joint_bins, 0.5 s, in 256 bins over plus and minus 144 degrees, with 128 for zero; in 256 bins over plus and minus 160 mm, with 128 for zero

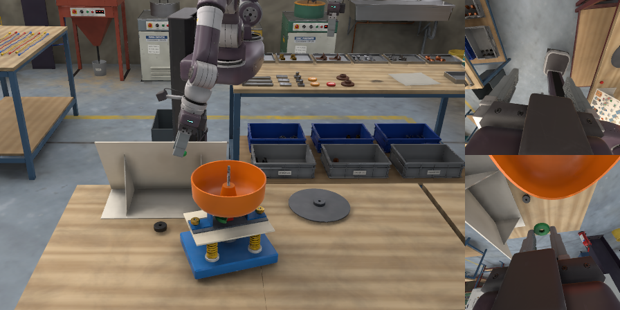R joints 84 38 24 80 -30 39 -79, 37 -659 329, -30 -10 -95, 31 -95 0, 31. L joints 18 17 1 112 0 50 -18, 399 300 481, 0 0 -100, 0 -100 0, 94. Torso joints 986. Base. Camera 443 -1801 914, -19 87 -45, 97 22 2

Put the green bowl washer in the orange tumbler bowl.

117 129 125 125 131 132 126 57 128 128 128 128 128 128 128 255 128 128 128 128
